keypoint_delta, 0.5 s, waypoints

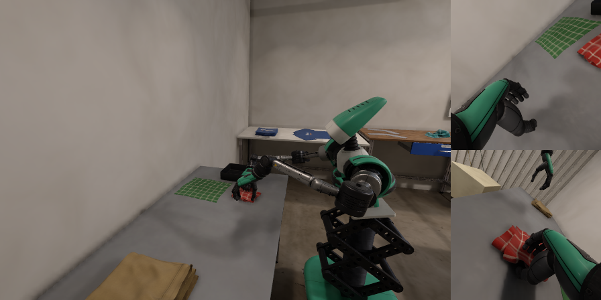R 144 655 1307, -11 95 -29, -34 -31 -89, 41, tips 15 19 124, 21 75 125, 4 75 125, -13 75 122, -27 77 109. L 88 509 931, 0 100 -1, 93 0 -38, 50, tips 15 -14 124, 21 -79 125, 4 -79 125, -13 -79 121, -27 -82 110. Base. Camera 681, 0 29 96, 100 1 0

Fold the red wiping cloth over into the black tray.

R505431481523500547507521539t500498500i500502500m500502500r500503500l500502500 L500500500504500498496500502t500500500i500499500m500500500r500500500l500500500 B500500500
